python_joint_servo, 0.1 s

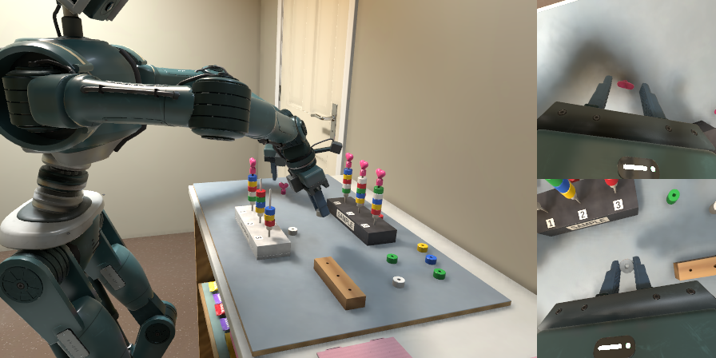R joints 91 21 -107 87 -111 60 62, 573 -51 105, 42 9 -90, 22 -97 0, 23. L joints 88 41 -108 88 -110 83 123, 526 300 72, 11 36 -93, 95 -30 -1, 49. Torso joints 422. Base. Camera 367 -906 460, 8 95 -31, 100 -8 2
right.servo_j([1.592, 0.369, -1.867, 1.512, -1.938, 1.040, 1.074])
right.gripper.move(0.023)
left.servo_j([1.539, 0.720, -1.881, 1.533, -1.914, 1.447, 2.155])
left.gripper.move(0.049)
torso.move(0.422)
base.move(0.000, 0.000, 0.000)

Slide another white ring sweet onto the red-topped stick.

right.servo_j([1.653, 0.397, -1.843, 1.694, -1.945, 1.136, 1.200])
right.gripper.move(0.020)
left.servo_j([1.540, 0.721, -1.881, 1.534, -1.914, 1.448, 2.155])
